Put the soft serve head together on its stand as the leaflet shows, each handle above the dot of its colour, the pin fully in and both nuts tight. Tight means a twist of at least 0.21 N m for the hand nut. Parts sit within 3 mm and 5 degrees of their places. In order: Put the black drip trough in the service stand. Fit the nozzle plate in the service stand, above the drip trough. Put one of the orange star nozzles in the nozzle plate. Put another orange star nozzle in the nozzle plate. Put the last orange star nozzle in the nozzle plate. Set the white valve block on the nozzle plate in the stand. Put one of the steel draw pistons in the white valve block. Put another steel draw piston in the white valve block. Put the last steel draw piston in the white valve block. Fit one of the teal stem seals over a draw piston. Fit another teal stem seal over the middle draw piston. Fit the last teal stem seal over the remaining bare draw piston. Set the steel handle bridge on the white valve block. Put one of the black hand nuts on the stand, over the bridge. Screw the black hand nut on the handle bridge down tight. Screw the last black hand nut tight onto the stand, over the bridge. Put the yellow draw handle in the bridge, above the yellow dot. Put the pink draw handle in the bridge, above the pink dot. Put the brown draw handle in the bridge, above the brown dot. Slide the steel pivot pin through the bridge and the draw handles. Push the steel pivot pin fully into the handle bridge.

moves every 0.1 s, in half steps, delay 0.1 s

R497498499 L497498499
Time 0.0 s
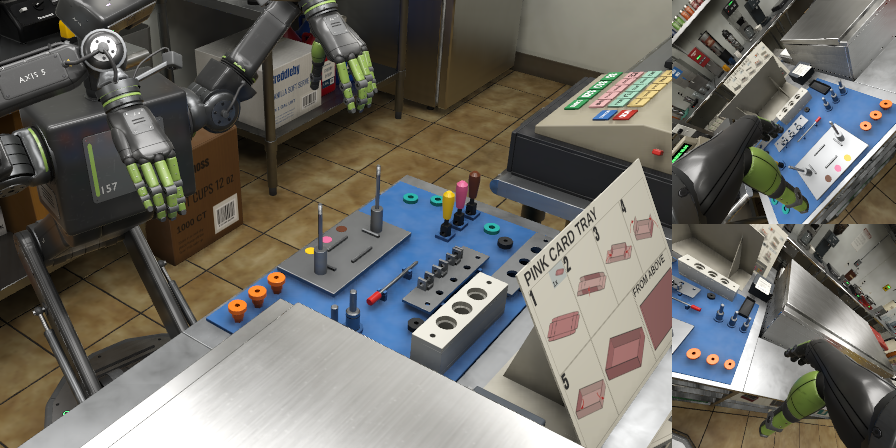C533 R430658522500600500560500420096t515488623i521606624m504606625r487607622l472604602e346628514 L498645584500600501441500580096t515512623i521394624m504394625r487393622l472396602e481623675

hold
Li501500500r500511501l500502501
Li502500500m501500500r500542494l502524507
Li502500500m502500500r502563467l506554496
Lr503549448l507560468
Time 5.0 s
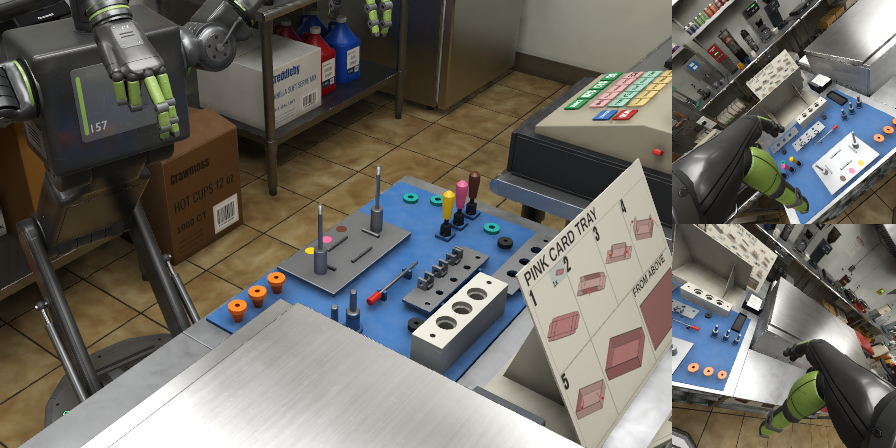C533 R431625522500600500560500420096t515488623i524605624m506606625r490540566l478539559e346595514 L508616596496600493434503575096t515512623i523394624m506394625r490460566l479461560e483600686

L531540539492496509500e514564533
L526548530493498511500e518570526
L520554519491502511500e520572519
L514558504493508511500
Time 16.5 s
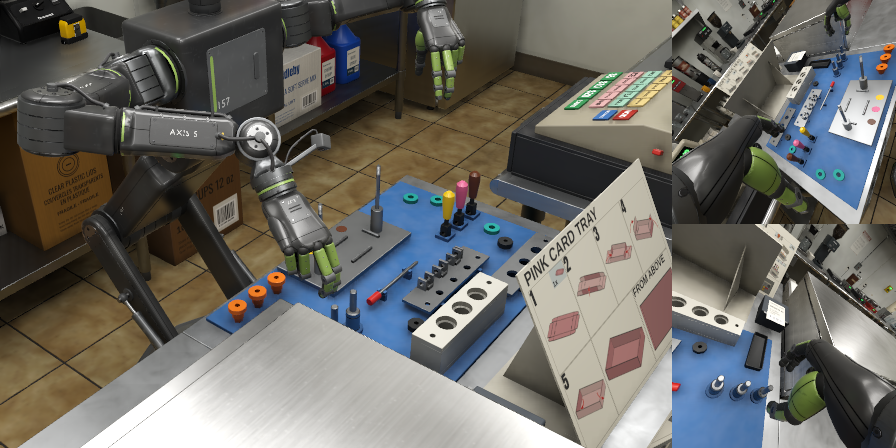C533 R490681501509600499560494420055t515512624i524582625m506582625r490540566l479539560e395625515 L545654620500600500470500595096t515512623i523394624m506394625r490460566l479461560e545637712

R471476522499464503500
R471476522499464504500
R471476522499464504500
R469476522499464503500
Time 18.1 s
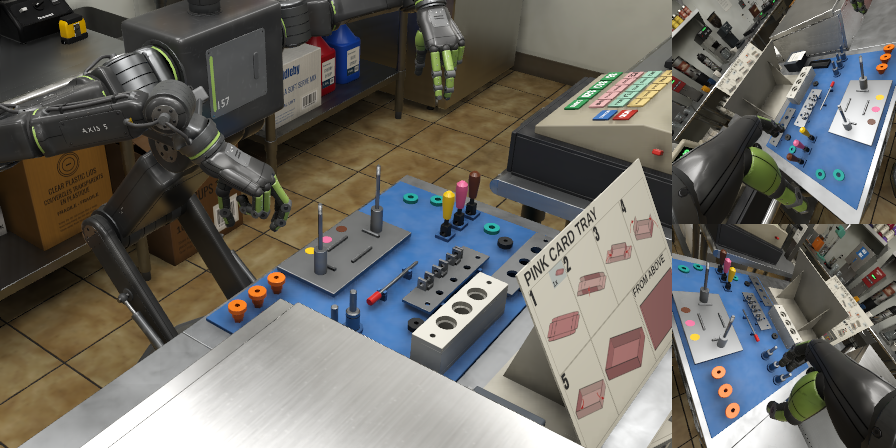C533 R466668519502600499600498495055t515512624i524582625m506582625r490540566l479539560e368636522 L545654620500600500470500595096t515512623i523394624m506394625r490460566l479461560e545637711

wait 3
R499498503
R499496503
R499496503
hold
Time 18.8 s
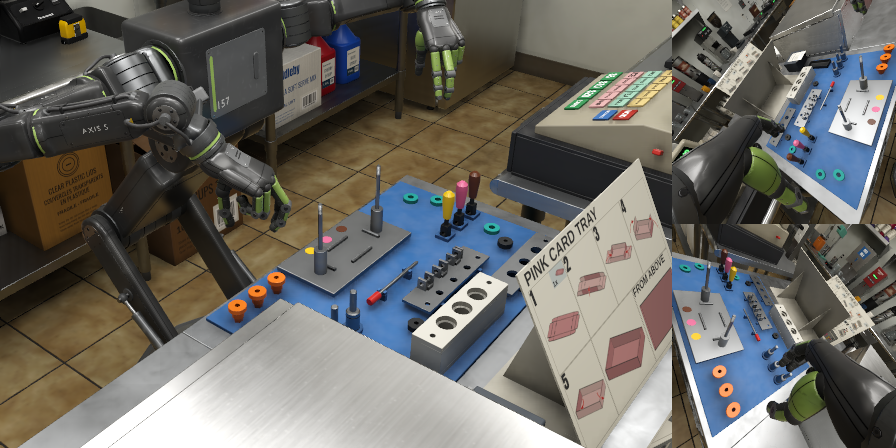C533 R466668519501600499600499495055t515512624i524582625m506582625r490540566l479539560e368636522 L545654620500600500470500595096t515512623i523394624m506394625r490460566l479461560e545637711

hold
B501497500
B503487501
B506472502
B509460502
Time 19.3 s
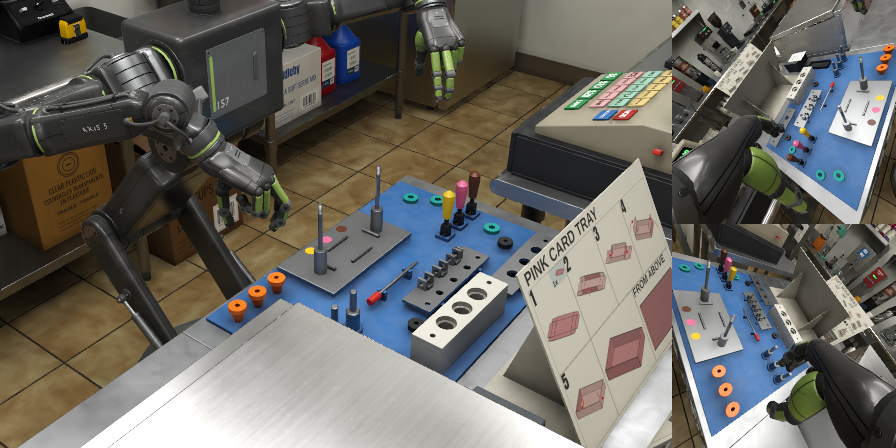C533 R466667518501600499600499495055t515512624i524582625m506582625r490540566l479539560e368636520 L545654619500600499470500595096t515512623i523394624m506394625r490460566l479461560e544637709

B511454502
B511454502
B509460502
R505494511500498500500 B506472502
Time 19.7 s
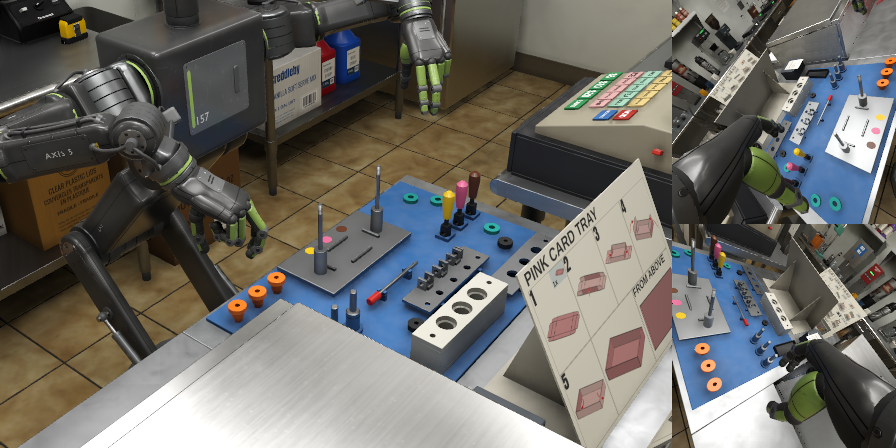C533 R458668498502600500600498496055t515512624i524582625m506582625r490540566l479539560e360637502 L535653600500600500470500595096t515512623i523394624m506394625r490460566l479461560e535637692

B503488501
hold
hold
hold
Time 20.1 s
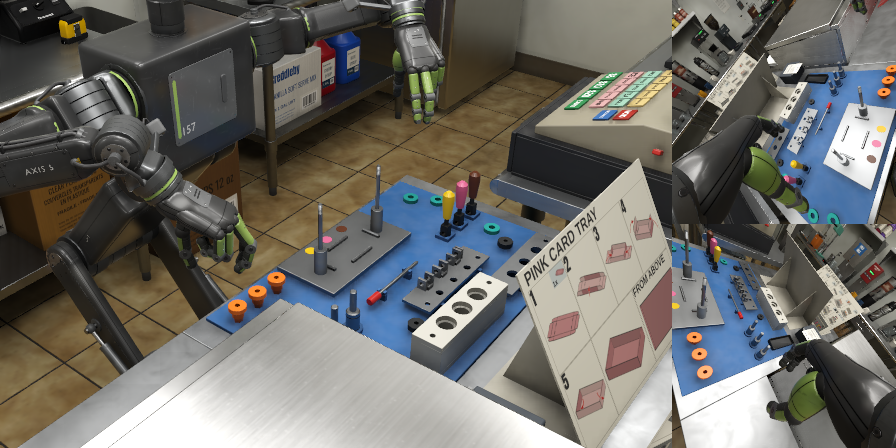C533 R456668492502600500600498497055t515512624i524582625m506582625r490540566l479539560e358636494 L533653594500600500469500595096t515512623i523394624m506394625r490460566l479461560e531637687

R494502494
hold
hold
hold
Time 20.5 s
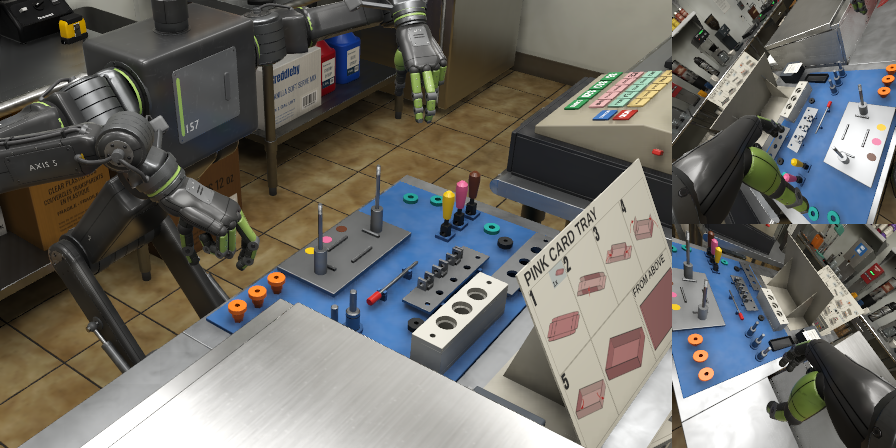C533 R456668493501600500600499497055t515512624i524582625m506582625r490540566l479539560e358636495 L533654595500600500469500595096t515512623i523394624m506394625r490460566l479461560e532637686

hold
R509488503500496500500t500495500i500505500m500505500
R521484502500492500500t500493500i500506500m500506500
R544496505499488503500i500505500
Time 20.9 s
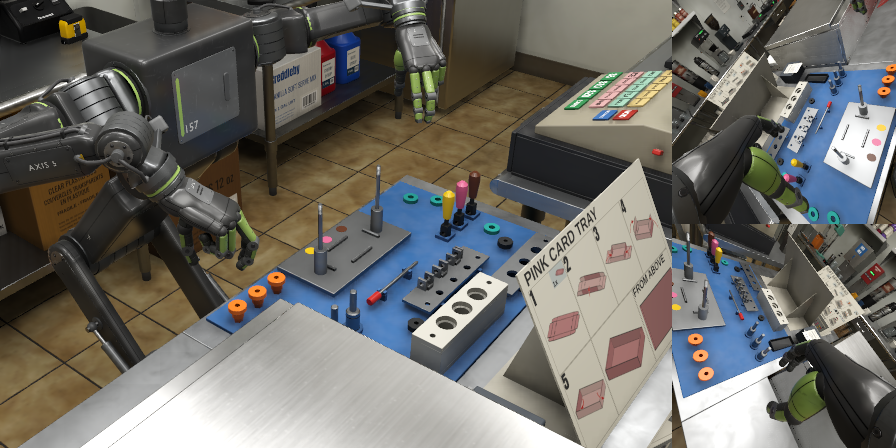C533 R457667493502600500600498498057t515511624i524583626m506583625r490540566l479539560e359636495 L533653595500600500469500595096t515512623i523394624m506394625r490460566l479461560e532637686

R565514513497482503500
R579530526497476505500m500501500
R588540533499470504500
R588544533497466503500e600478484
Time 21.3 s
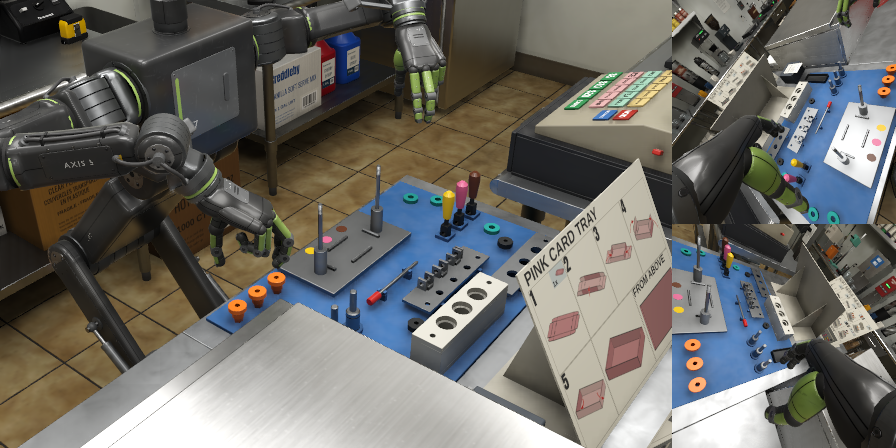C533 R469669496499600499599501511068t515505624i524588626m506588625r490540566l479539560e372629490 L533653595500600500469500595096t515512623i523394624m506394625r490460566l479461560e532637686

R586546528497464503500e603486489
R583544516497464503500
R578546501497464503500
R574550483497464505500
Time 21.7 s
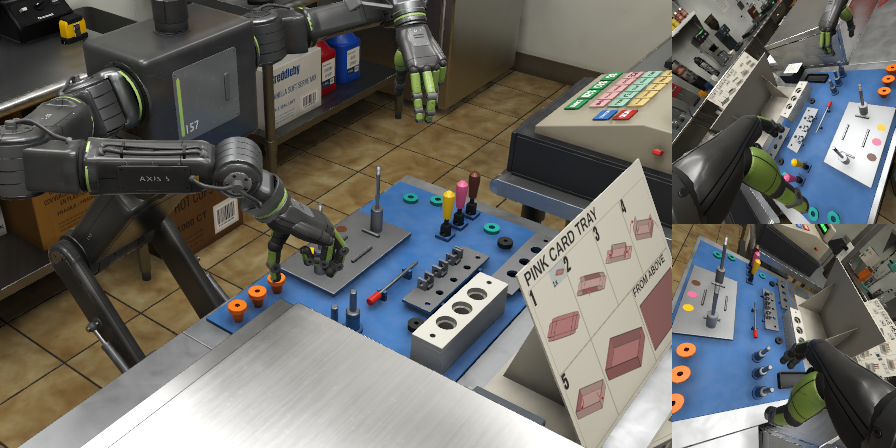C533 R489680501495600496593506537068t515505624i524588626m506588625r490540566l479539560e395626488 L533654595500600500469500595096t515512623i523394624m506394625r490460566l479461560e532637686

R570554468497464505500
R566560456497464503500
R560566450497466503500
R548570454497470503500e603554535
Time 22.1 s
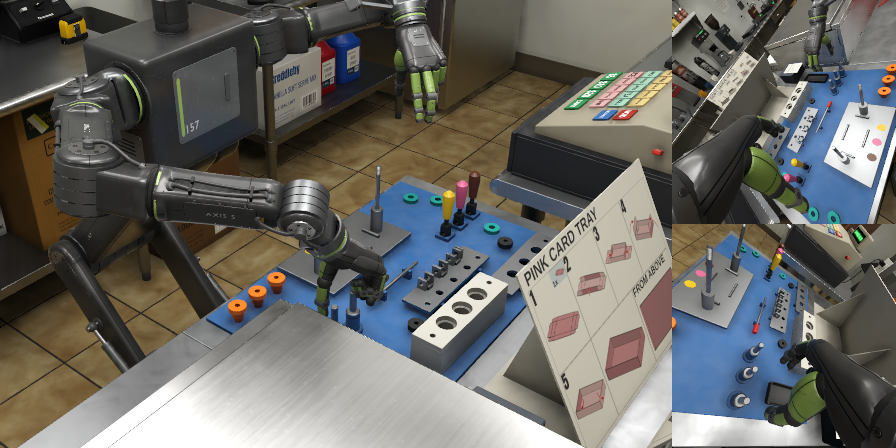C533 R505692494493600493579510561068t515505624i524588626m506588625r490540566l479539560e418635490 L533654595500600500469500595096t515512623i523394624m506394625r490460566l479461560e532637686

R537572463497474503500e593548542
R523566478498482501500
R510556491497488499500
R501540496
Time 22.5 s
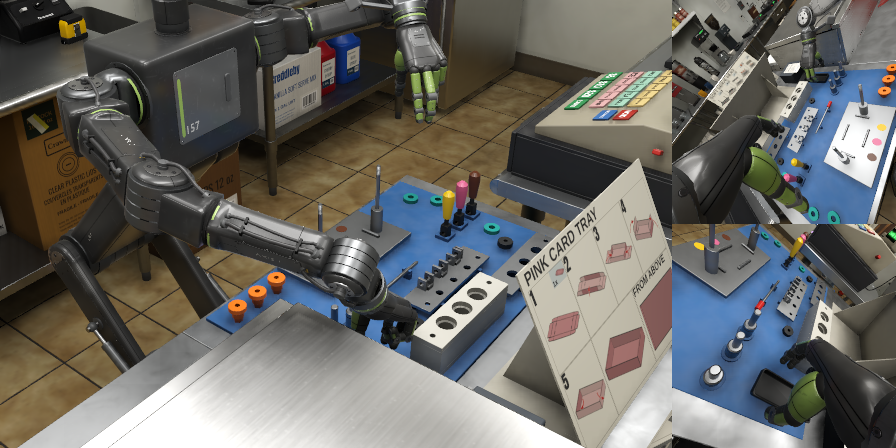C533 R515708486492599491565512575068t515505624i524588626m506588625r490540566l479539560e437646498 L534654595500600500469500595096t515512623i523394624m506394625r490460566l479461560e532637686

R497526497
R497512497
hold
hold
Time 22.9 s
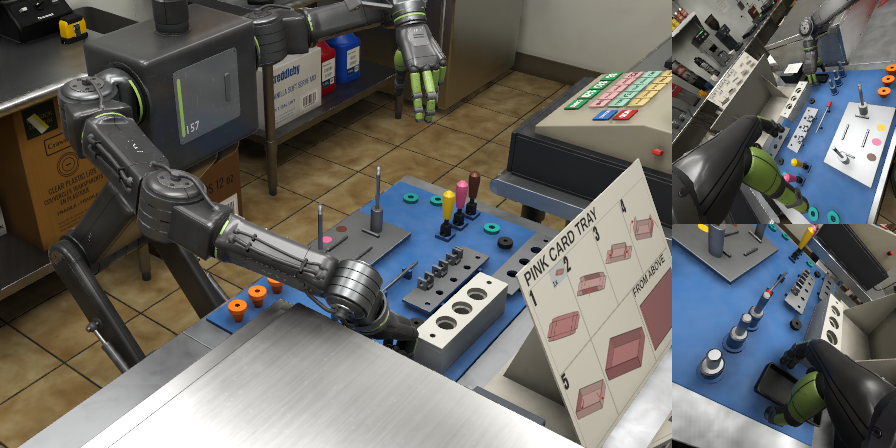C533 R515714486493599490563512576068t515505624i524588626m506588625r490540566l479539560e439651500 L533654595500600500469500595096t515512623i523394624m506394625r490460566l479461560e532637686

hold
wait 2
R494498500
hold
R496496499
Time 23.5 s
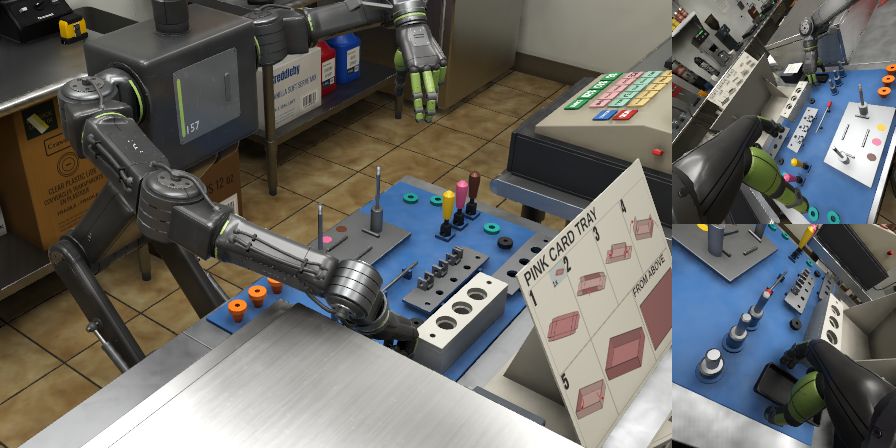C533 R515714486493599490564513576068t515505624i524588626m506588625r490540566l479539560e439651499 L533654595500600500469500595096t515512623i523394624m506394625r490460566l479461560e532637686

hold
hold
R500502500
R501506497t500506500i500496500m500495500
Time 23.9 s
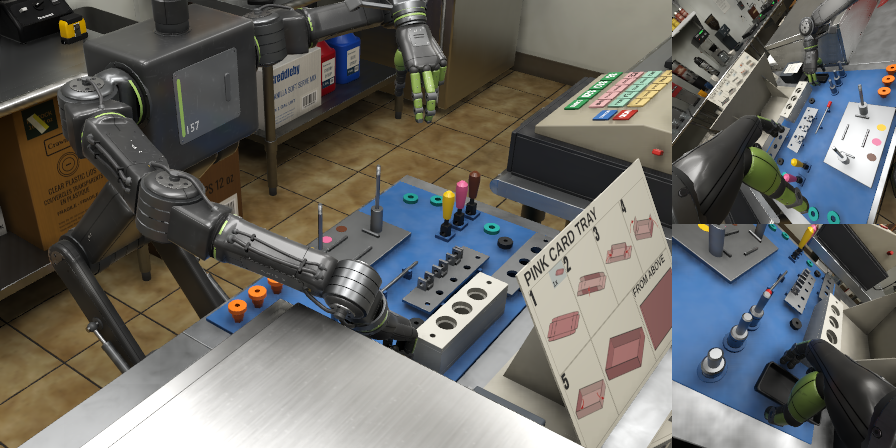C533 R515714485493599490564513576068t515505624i524588626m506588625r490540566l479539560e439651499 L533654595500600500469500595096t515512623i523394624m506394625r490460566l479461560e532637686

hold
Rt500505500i500496500m500495500
Rt500505500i500495500m500495500
Rm500495500
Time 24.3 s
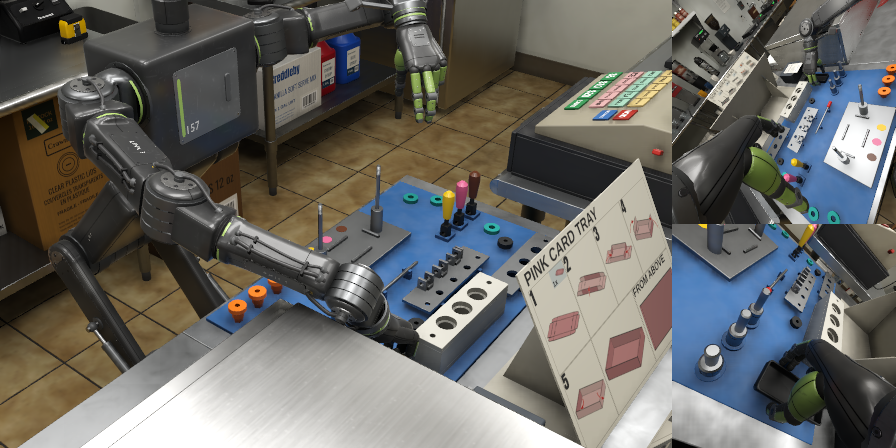C533 R515715485493599490564513576058t515510624i524584626m506583625r490540566l479539560e440651500 L533654595500600500469500595096t515512623i523394624m506394625r490460566l479461560e532637686

Rt500504500i500495500m500495500
Rt500504500i500495500m500495500
Rt500504500i500495500m500495500
Rt500499500i500495500m500501500
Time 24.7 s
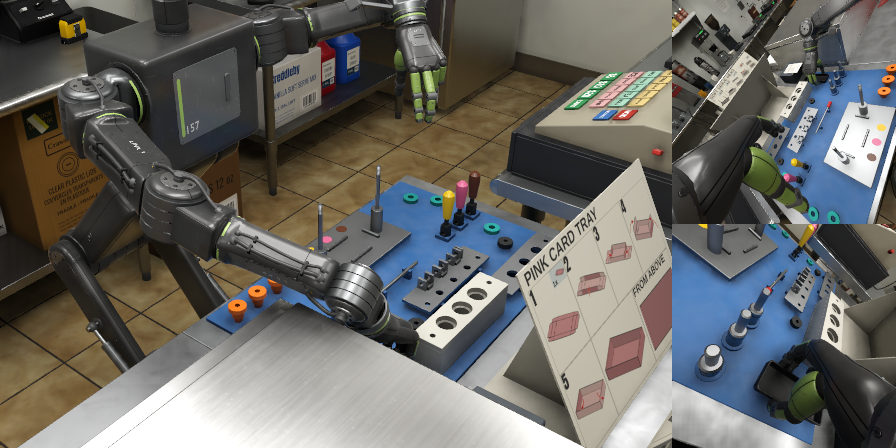C533 R515715485493599490564513576049t515514624i524578626m506578625r490540566l479539560e440651500 L533654595500600500469500595096t515512623i523394624m506394625r490460566l479461560e532637686

Rt500505499i500498499m500498499
Rt501511499i500497499m500496499r500500497l500500498
Rt501517498i499495499m500493498l501500497
Rt501515498i499493499r500500497
Ri499492499m500492498r500500497l501501497
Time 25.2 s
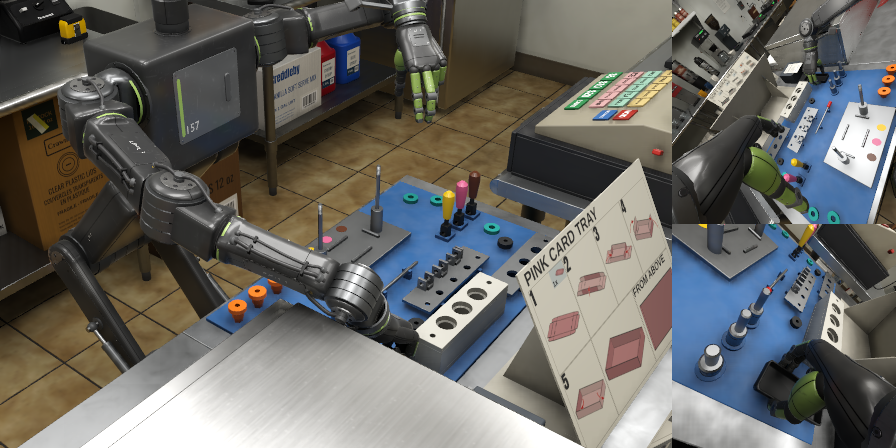C533 R515715485493599490564513576046t515516624i524577625m506577625r490540564l479539558e440651500 L533654595500600500469500595096t515512623i523394624m506394625r490460566l479461560e532637686

R498496501r500500497
R498484501r500500497l500500498
R499466504500504500500r500500497l500500498
R500444513500512500500
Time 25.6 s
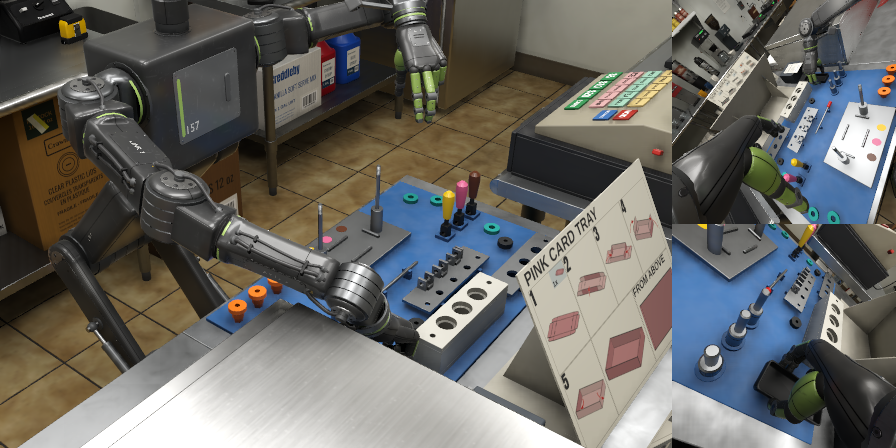C533 R515714485493599490563513576046t515516624i524577625m507577625r490540560l479540555e440651500 L533654595500600500469500595096t515512623i523394624m506394625r490460566l479461560e532637686

R503430524500518500500t500514498r500501498l500501498e476452482 Le501500497
R509424543500524500500e472442486
R515426562502530499500
R519438576502534499500r499501499l500501499
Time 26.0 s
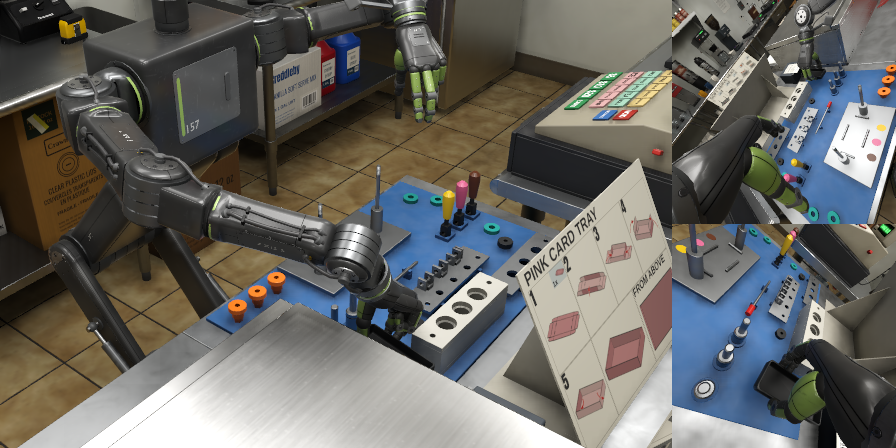C533 R517701490491599491573513567046t515516624i524577625m507577625r490540558l479541552e434641496 L533653595500600500469500595096t515512623i523394624m506394625r490460566l479461560e532637686

R525448580500534500500
R524458583500534500500e506448513
R522464583502536499500r500501499e510444518
R517468581502536499500
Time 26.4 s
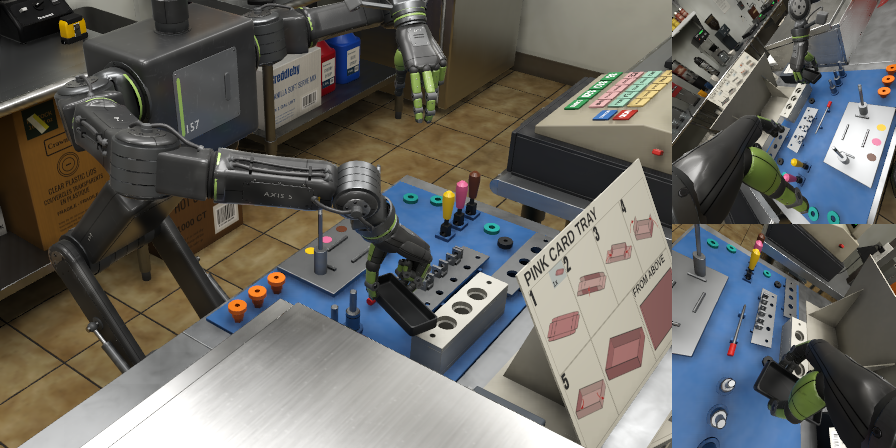C533 R522689508489599494587513547046t515516624i524577625m507577625r490541557l478541551e433630497 L533654595500600500469500595096t515512623i523394624m506394625r490460566l479461560e532637686

R512472578500536500500
R507476577500536500500
R503476579500536500500
R497478578502536499500e519434548
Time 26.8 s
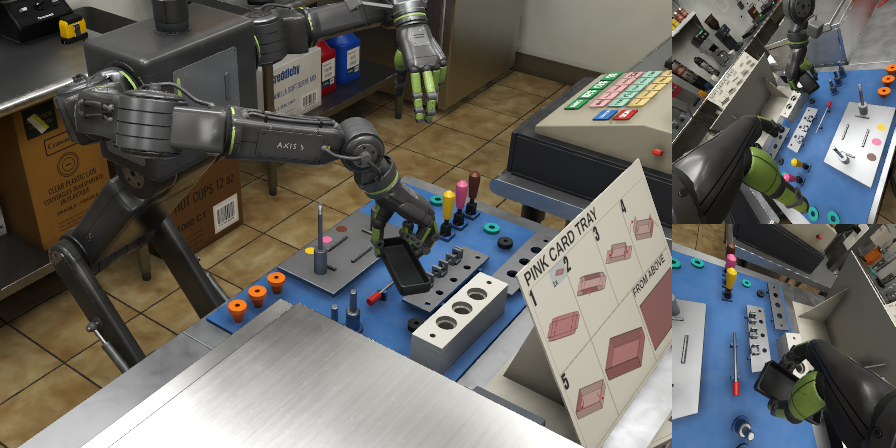C533 R525684526487599497597513522046t515516624i524577625m507577625r490542556l478542551e436618503 L533654595500600500469500595096t515512623i523394624m506394625r490460566l479461560e532637686

R491482578502536499500
R484488578500536500500
R479492580500536500500e520464544
R474500579500536500500e522490529
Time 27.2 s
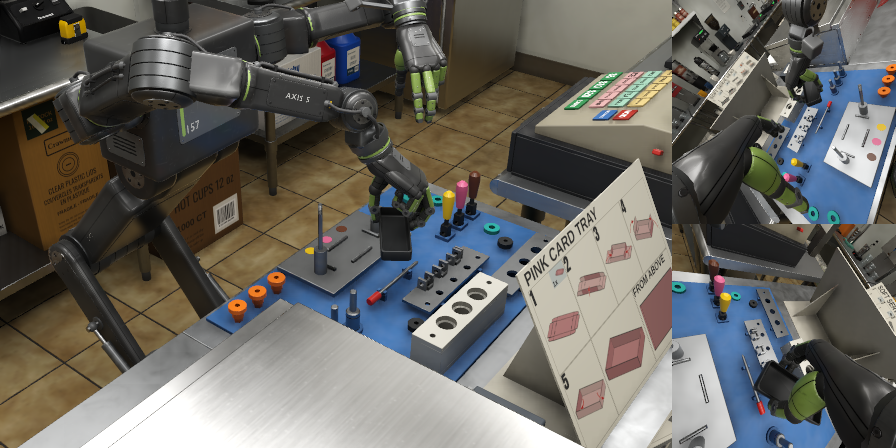C533 R523681543487599501599513495046t515516624i524577625m507577625r490542556l478542551e440603514 L533654595500600500469500595096t515512623i523394624m506394625r490460566l479461560e532637686

R470508578500536500500e527508521
R468520579502534499500e534518521
R469528577502534499500e539512532
R470542566500532500500e541506546
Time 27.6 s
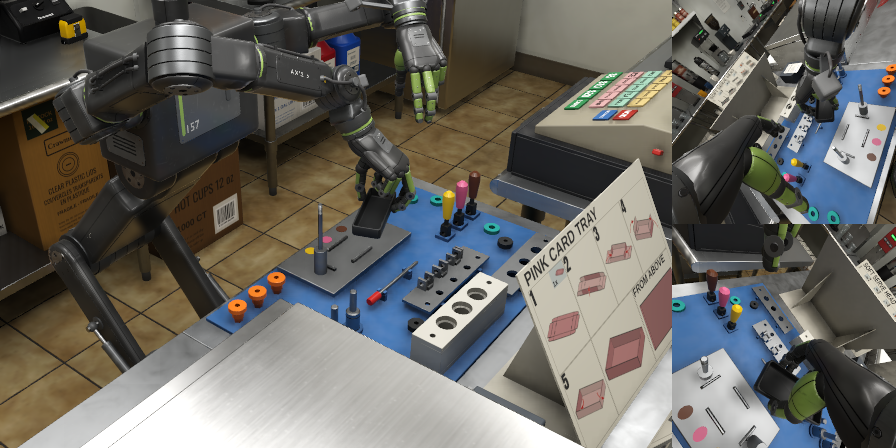C533 R517683560487599505594514470046t515516624i524577625m507577625r490542556l478542551e445603520 L533654595500600500469500595096t515512623i523394624m506394625r490460566l479461560e532637686

R471554555500528500500e543514545
R475564539502526499500t502515498r500501499e544540526
R481568527502524499500e542564508
R486564515500520500500e535570499
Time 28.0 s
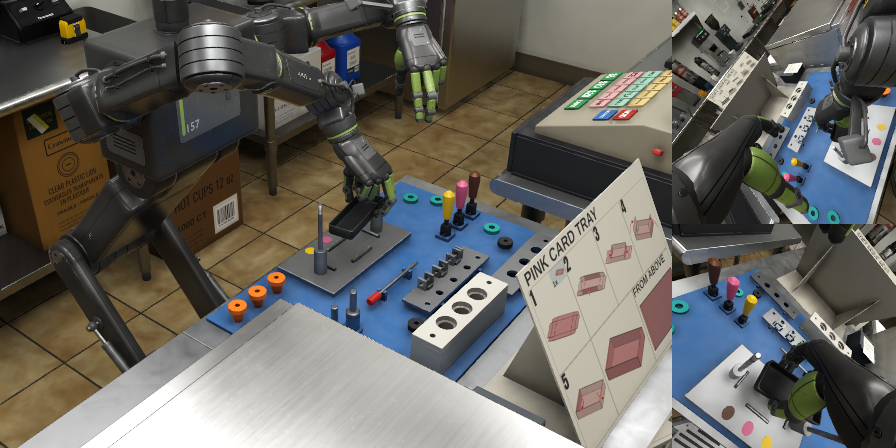C533 R511695573489599507585514450046t515516624i524577625m507577625r490542556l478542551e454607528 L533653595500600500469500595096t515512623i523394624m506394625r490460566l479461560e532637686

R492554507500514500500e525564494
R495538504500510500500e517552495
R496524501e511538496
R498510501
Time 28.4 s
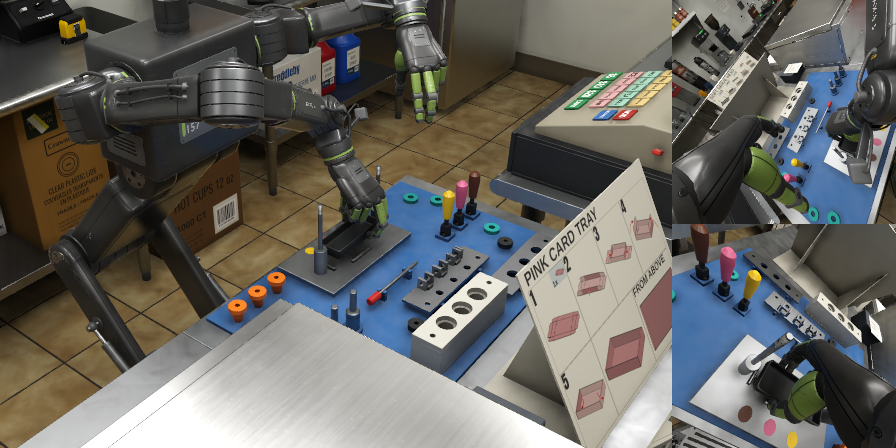C533 R510707575489599509579514440046t516516624i524577625m507577625r490543556l478542551e460621527 L534654595500600500469500595096t515512623i523394624m506394625r490460566l479461560e532637686

hold
hold
hold
R497504497497500503500
R497508497496500508500e508520504
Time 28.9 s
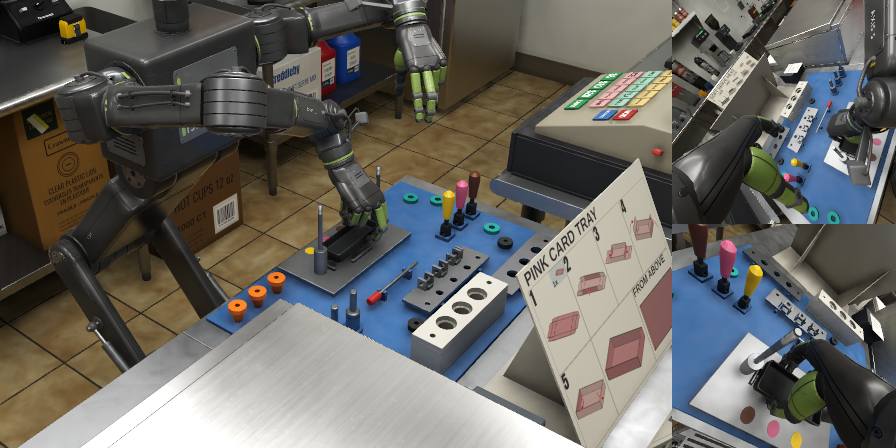C533 R510709575489599509579514440046t516516624i524577625m507577625r490543556l478542551e461623526 L533654595500600500469500595096t515512623i523394624m506394625r490460566l479461560e532637686

R497510499495500506500e505526496
R497510499e505528496
R497508499e503522495
R497506499t500511499i500494500m499494499e500518492
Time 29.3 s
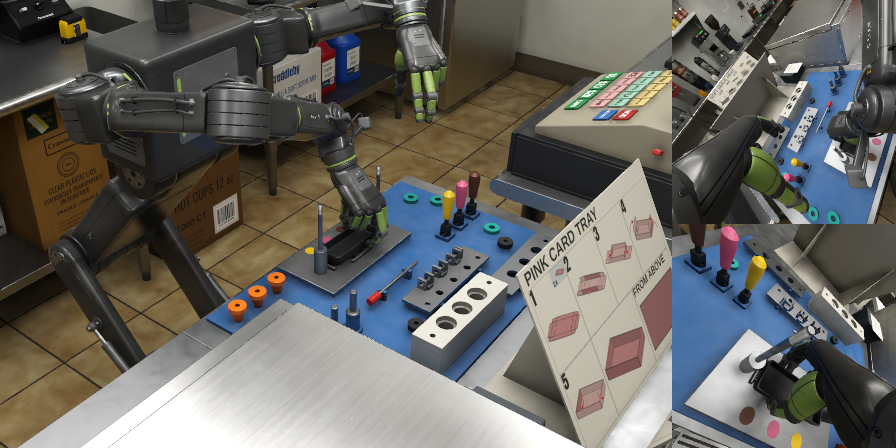C533 R510711575486599506578515439046t516516624i524577625m507577625r490543556l478542551e462628526 L534654595500600500469500595096t515512623i523394624m506394625r490460566l479461560e532637686

Rt500504500i500498500m500498500e501514496
Rt500499500i500501500m500502501
Rt500498500i500504500m500504501
Rt500496500i500506500m500507501
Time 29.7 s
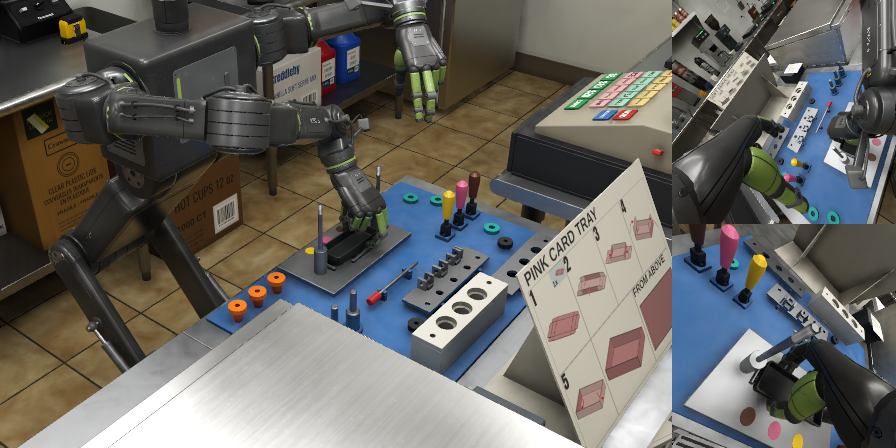C533 R510712574486599506578514439048t516514625i524577625m506576625r490543556l478542551e462630525 L533653595500600500469500595096t515512623i523394624m506394625r490460566l479461560e532637686

Rt500494500i500507500m500511501r500498504l500499502
Ri500505500m500513501r500499504l501498505
Rt500498500m500514501r500498507l500499504
Rm500515502r500499505
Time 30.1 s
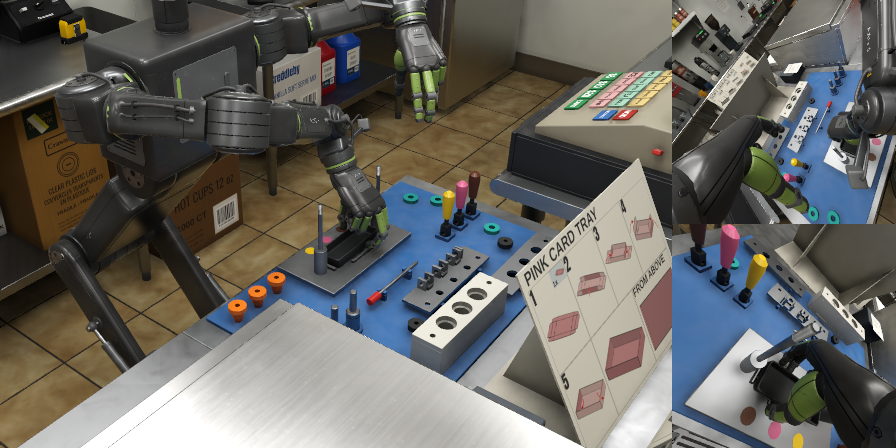C533 R510712575486599506578514439058t516508625i524584625m506578624r490541559l478540554e462631525 L533654595500600500469500595096t515512623i523394624m506394625r490460566l479461560e532637686

Rm500515502r500500504l500500502
R499500496t499504500i500497500m500507502r500500503l501499504
R499488496t500505500i500498500m500501502l501499503e498510494
R496468499503498501500t500509500i500496500m500489499r500500499l501500500e490506482
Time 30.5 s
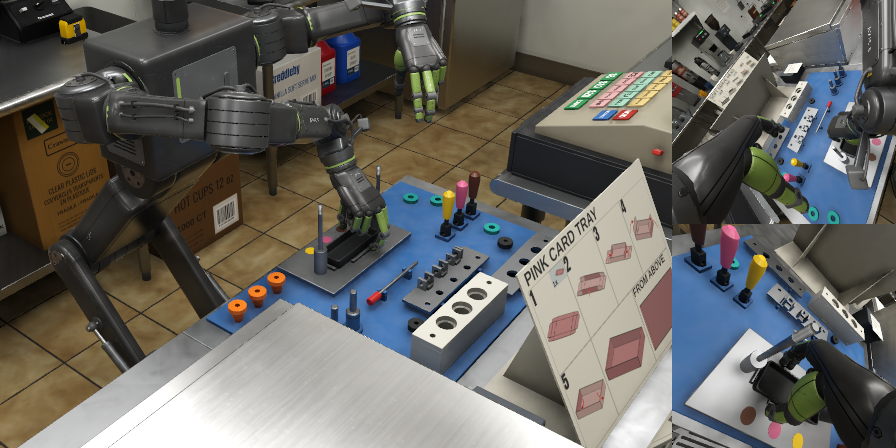C533 R510712574486599506578514439063t515508625i524584625m506589626r490540565l478540558e462631525 L533654595500600500469500595096t515512623i523394624m506394625r490460566l479461560e532637686

R489440493502494499500t500501500i500499500m500497500r500500501l500500501e483486478
R482420483499490496500m500501500r500500501e473462473
R468416466499486496500m500502500e452450454
R455420449501482496500e433452439
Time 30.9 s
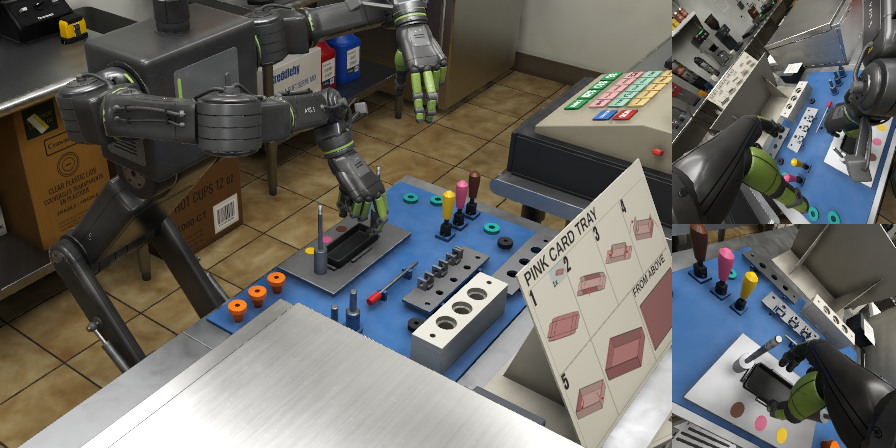C533 R509701573487599505581514443054t515513625i524582625m506582625r490540566l479539559e458627520 L533654595500600500469500595096t515512623i523394624m506394625r490460566l479461560e532637686

R447428437501478496500e417462429
R443436430500476494500e405470429
R440446427500476494500
R437450425500476494500
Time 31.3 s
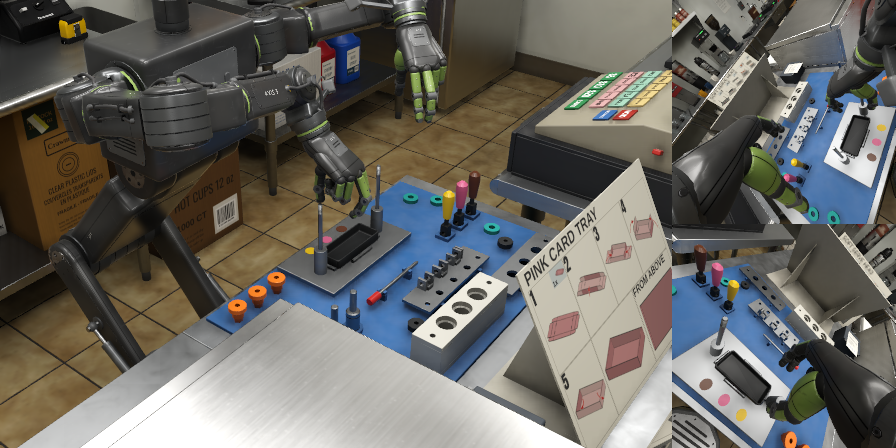C533 R498685560491599503589510456055t515512625i524582625m506582625r490540566l479539560e440618505 L533654595500600500469500595096t515512623i523394624m506394625r490460566l479461560e532637686

R435452424498474494500
R434456422499474496500
R434458422501476496500
R436460422500476494500e359528477
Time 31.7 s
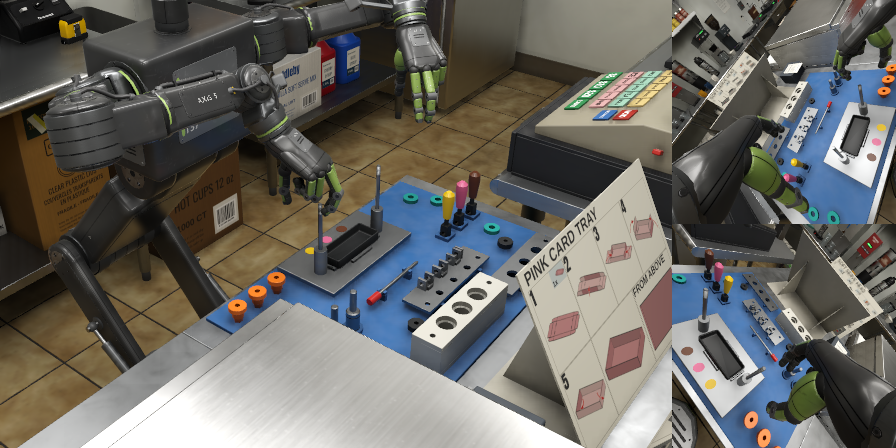C533 R485675543495600501596505474055t515512625i524582625m506582625r490540566l479539560e411619491 L533654595500600500469500595096t515512623i523394624m506394625r490460566l479461560e532637686

R439464425498478494500e372528492
R443468432499482496500e389532501
R451478442499486498500e412530506
R462490453499490498500
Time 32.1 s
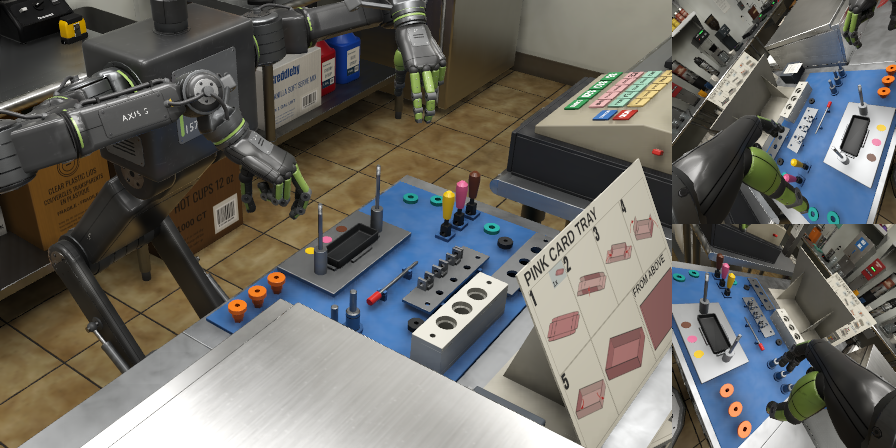C533 R472667527500600501599500490055t515512625i524582625m506582625r490540566l479539560e383626489 L533654595500600500469500595096t515512623i523394624m506394625r490460566l479461560e532637686

R476504470500494500500
R485514484500496500500
hold
R498502501
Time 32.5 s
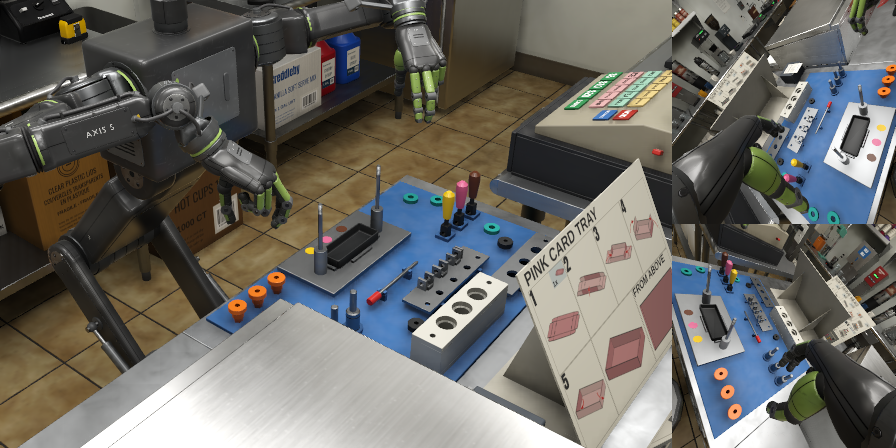C533 R466667519501600501600499496055t515512625i524582625m506582625r490540566l479539560e372631490 L533654595500600500469500595096t515512623i523394624m506394625r490460566l479461560e532637686

hold
hold
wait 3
R501498502
hold
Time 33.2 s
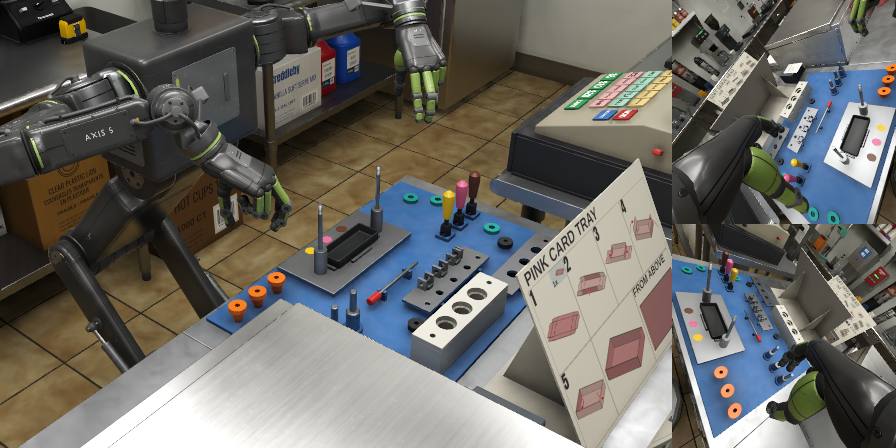C533 R466668519501600501600499496055t515512625i524582625m506582625r490540566l479539560e372631490 L533654595500600500469500595096t515512623i523394624m506394625r490460566l479461560e532637686

hold
hold
B497503500
B490513499
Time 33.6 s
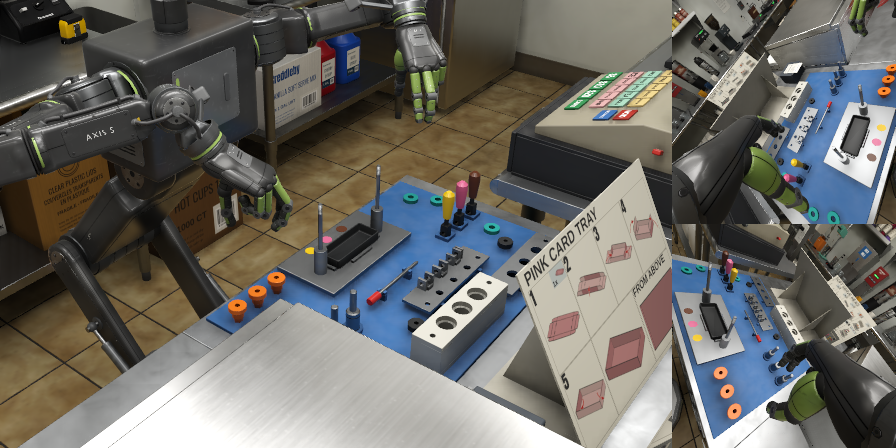C533 R466668519501600501600499496055t515512625i524582625m506582625r490540566l479539560e372631490 L533654595500600500469500595096t515512623i523394624m506394625r490460566l479461560e532637686

B482526497
B477533497
B477531498
B483523498
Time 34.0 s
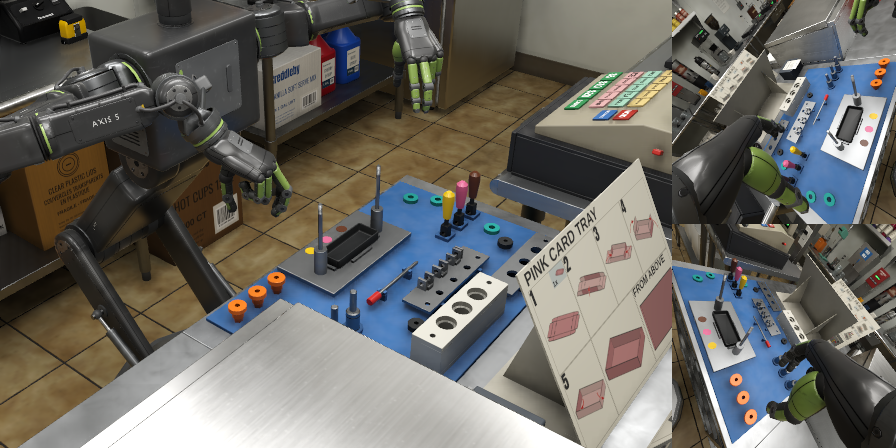C533 R466668533501600500600499495055t515512625i524582625m506582625r490540566l479539560e372631502 L533653608500600500470500595096t515512623i523394624m506394625r490460566l479461560e532637698

hold
hold
hold
hold
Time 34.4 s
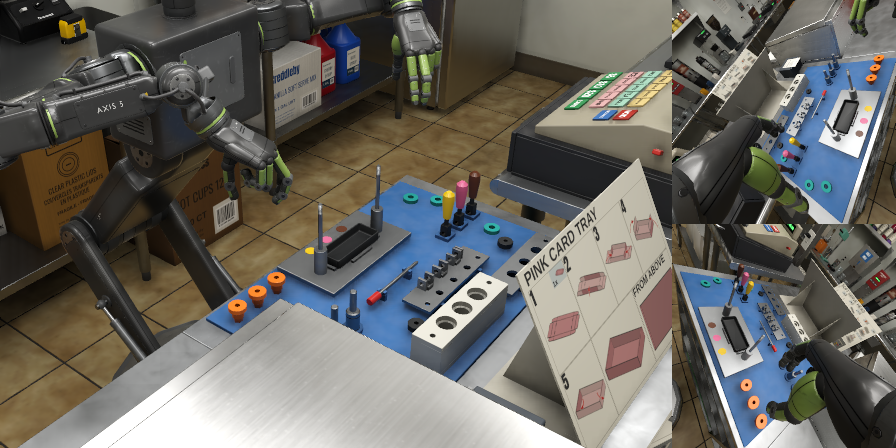C533 R466668537501600501600499495055t515512625i524582625m506582625r490540566l479539560e371632509 L533653612500600500470500595096t515512623i523394624m506394625r490460566l479461560e534637703

hold
hold
hold
hold
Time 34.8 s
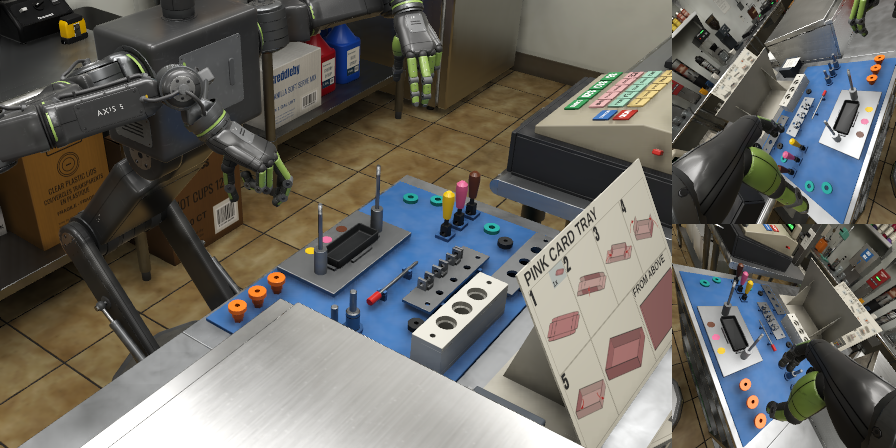C533 R466668538501600500600499495055t515512625i524582625m506582625r490540566l479539560e371631509 L533653613500600500470500595096t515512623i523394624m506394625r490460566l479461560e533637704

hold
hold
R498498488 L503492497500498500500t500494501i500509501m500507500
R498498473 L510488491t500488501i500515501m500512500
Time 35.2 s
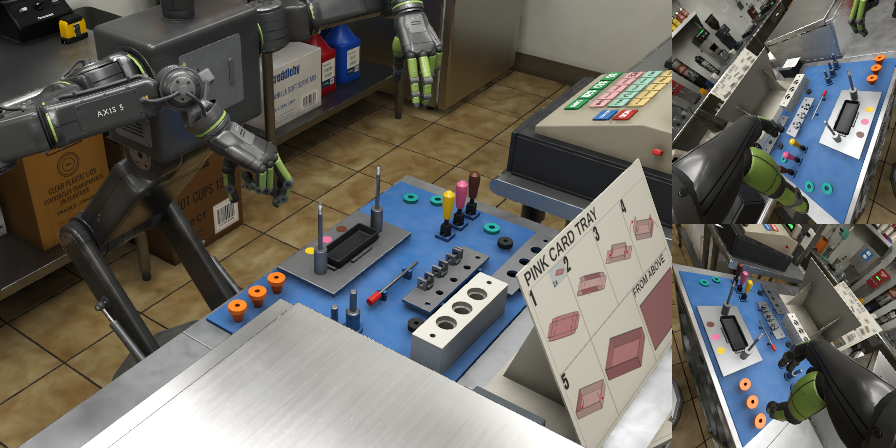C533 R466668537501600501600499495055t515512625i524582625m506582625r490540566l479539560e372631509 L534653612500600500470500595096t515512623i523395624m506394625r490460566l479461560e533637704

R498498454 L522498476500496500500t500487501i500513500m500512500
R499498442500498500500 L535518464500492500500t500494500i501504500m500505500
R499500442 L545538455500488500500t500495500i501502500m500505500
R499500448 L551550449499486498500t500496500i500503500m500502500
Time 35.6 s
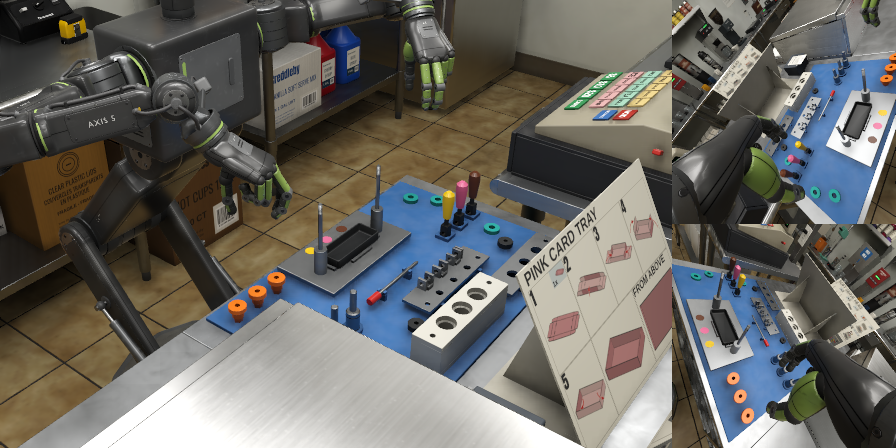C533 R466668526501600501600499496055t515512625i524582625m506582625r490540566l479539560e369633509 L540655606500600500465500594076t515499624i524409625m506406625r490460566l479461560e535638699

R499498463 L553558448499484498500t500489501i499507500m500505500r500500498l500500498
R499498477 L553560448499482498500t500496500i500502500m500502500r500500499l500500499
L555560447499480498500t500502500i500498500l500500501
L554560445499480498500r500500501l500500501e511518448
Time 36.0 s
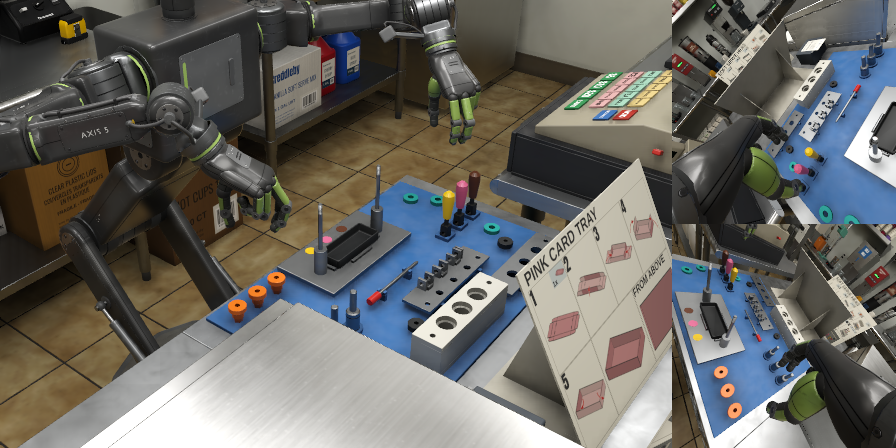C533 R466668519501600501600499496055t515512625i524582625m506582625r490540566l479539560e368634510 L552668594500600501454499589064t515492625i524414625m506411625r490460565l479461559e538642689

L554560445497478499500e508518445
L554558445497478499500e506518446
R498498501 L554560445499480498500
L556560445499480498500
